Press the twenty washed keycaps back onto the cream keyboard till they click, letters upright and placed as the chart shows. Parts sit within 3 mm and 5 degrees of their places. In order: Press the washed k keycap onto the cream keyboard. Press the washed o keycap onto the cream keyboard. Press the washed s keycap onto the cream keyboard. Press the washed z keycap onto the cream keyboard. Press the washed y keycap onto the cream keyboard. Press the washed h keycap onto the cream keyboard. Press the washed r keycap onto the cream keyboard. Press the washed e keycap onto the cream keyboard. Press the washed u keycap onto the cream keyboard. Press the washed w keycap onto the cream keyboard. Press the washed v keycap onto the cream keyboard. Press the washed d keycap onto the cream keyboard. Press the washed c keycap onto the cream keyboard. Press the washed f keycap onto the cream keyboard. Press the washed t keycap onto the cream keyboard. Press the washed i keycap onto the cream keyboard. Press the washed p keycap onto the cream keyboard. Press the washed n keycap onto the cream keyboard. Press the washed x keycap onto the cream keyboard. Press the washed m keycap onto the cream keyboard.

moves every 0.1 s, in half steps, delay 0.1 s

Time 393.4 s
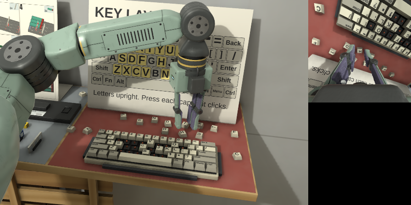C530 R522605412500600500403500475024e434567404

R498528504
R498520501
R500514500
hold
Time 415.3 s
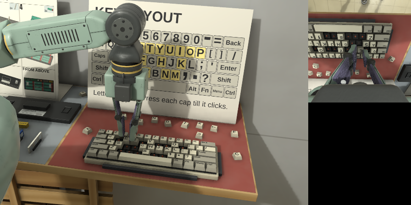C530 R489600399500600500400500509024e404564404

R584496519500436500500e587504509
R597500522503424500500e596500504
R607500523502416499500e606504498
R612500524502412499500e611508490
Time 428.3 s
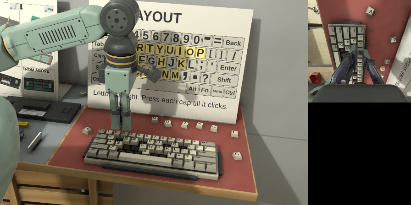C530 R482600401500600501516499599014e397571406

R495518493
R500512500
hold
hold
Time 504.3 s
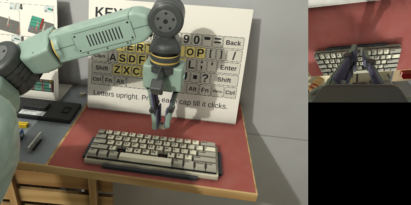C530 R501599401502600502597499477013e414571408

R418502446495490503500e428494492
R438510458497492502500
R458516471
R478518486497498502500
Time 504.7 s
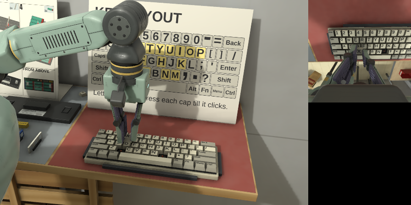C530 R485600390501600501599499483013e401571407

R492518496
hold
R502504499
hold
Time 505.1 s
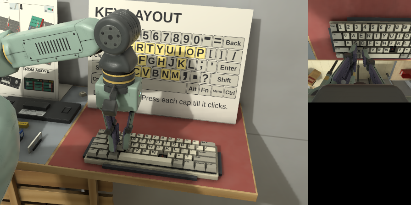C530 R483603389500600500599500484013e400572407

hold
R498504501
R498506501500498500500
R498508501
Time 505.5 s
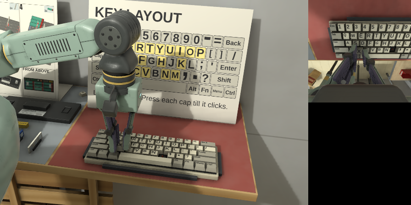C530 R483604389500600500599500484013e400572407

R500508500
hold
R500502500502500499510
R500500500502500499506
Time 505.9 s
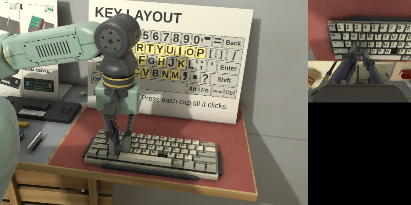C530 R483605389500600500599500485013e400573408

R500500500500500500500
hold
hold
R500496500
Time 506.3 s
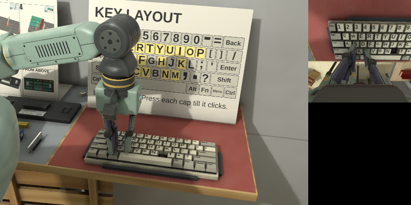C530 R483605389500600500599500485020e400573408

R500494500
R500494500
hold
hold
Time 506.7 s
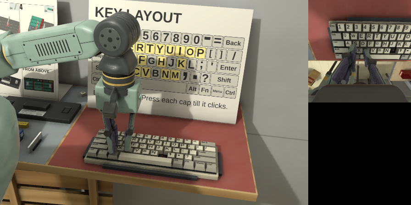C530 R483604389500600500599500485020e400572407

hold
R501502504
R502502506500500500481
hold
hold
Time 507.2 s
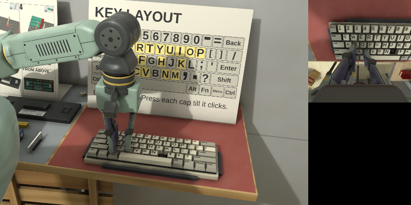C530 R483604390500600500599500485016e400572408

hold
hold
hold
hold
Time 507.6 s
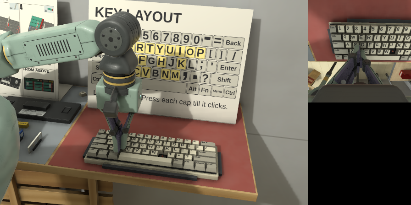C530 R483604390500600500599500485000e400572408

R500506500
R500514500
R500516500
R500514500
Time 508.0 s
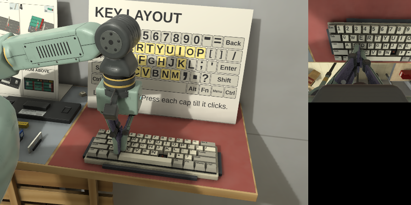C530 R484605390500600500599500485000e400573408

R500514500
hold
hold
R500494500500500500518
R498476504
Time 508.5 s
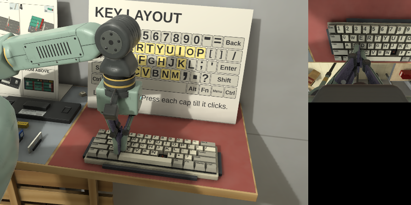C530 R484605390500600500599500485002e400573408

R486464515504500499500
R471468532506500498500
R456482553507500500500
R445494568509500499500e440510488
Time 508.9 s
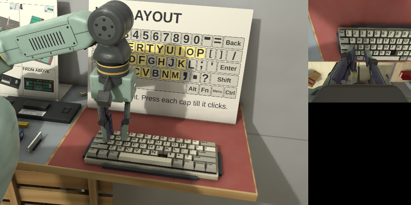C530 R478599396501600503599500485024e395572406

R433500579510500498500e422496472
R425500587513500498500e416500468
R423500589514502500500e426504469
R427500588513502498500e432498462
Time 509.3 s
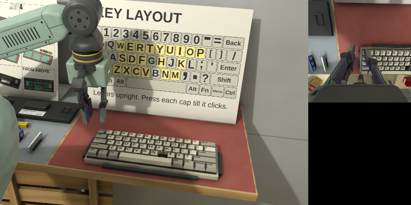C530 R465599412502599510599499484024e382573402

R428500592513500498500e439502465
R430498591513500498500
R443500582512500499500
R456504573510500500500
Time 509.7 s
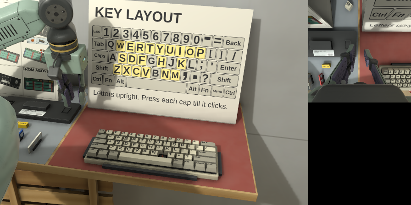C530 R448599433504598520599499483024e367576395

R473524558507500500500
R485542545507500500500
R501532536
R512512531
